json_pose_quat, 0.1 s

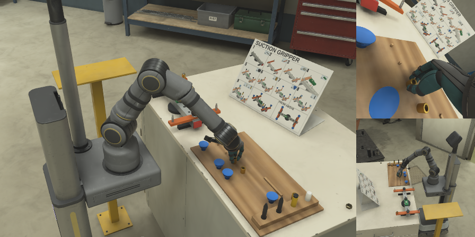R 453 -155 930, 0 0 -100, 90 43 0, 12, tips 12 26 105, 20 50 106, 5 51 105. Base. Camera -215 -1050 1885, 35 74 -57, 90 -43 1
{"arm": {"position": [0.453, -0.155, 0.930], "rotation": [0.001, 0.534, 0.846, -0.001], "gripper": 0.012, "thumb": [0.012, 0.026, 0.105], "index": [0.020, 0.050, 0.106], "middle": [0.005, 0.051, 0.105]}, "base": [0.000, 0.000, 0.000]}

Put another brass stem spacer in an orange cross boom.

{"arm": {"position": [0.454, -0.154, 0.937], "gripper": 0.000, "thumb": [0.013, 0.034, 0.103], "index": [0.019, 0.045, 0.104], "middle": [0.005, 0.049, 0.104]}}
